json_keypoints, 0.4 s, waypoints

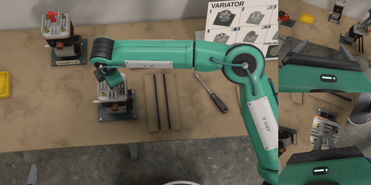R 676 -36 252, 0 -1 -100, -100 5 0, 22. L 546 352 362, 72 -29 -64, -38 -93 -1, 110. Base. Camera 305 87 1113, 31 -20 -93, -55 -83 -1
{"right": {"points": [676.4, -34.8, 372.0, 696.6, -36.5, 251.9, 655.2, -34.5, 252.0]}, "left": {"points": [459.8, 386.2, 438.7, 521.3, 291.6, 362.0, 570.3, 412.0, 363.0]}, "base": [0.0, 0.0, 0.000]}

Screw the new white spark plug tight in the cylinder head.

{"right": {"points": [675.6, -32.8, 371.3, 698.3, -21.8, 250.9, 649.7, -46.8, 251.9]}, "left": {"points": [459.8, 386.0, 438.8, 521.3, 291.4, 362.1, 570.3, 411.8, 363.1]}}
